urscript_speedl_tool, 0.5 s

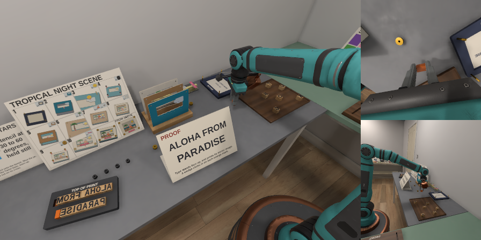R 232 570 654, 0 100 0, -12 0 99, 24. Base. Camera 632, -4 73 68, 100 6 0

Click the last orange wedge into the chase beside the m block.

speedl(in_tool([0.258, -0.093, -0.026, -0.05, 0.00, -0.04]), a=5)
rq_move(255)
set_base([0.000, 0.000, 0.000])
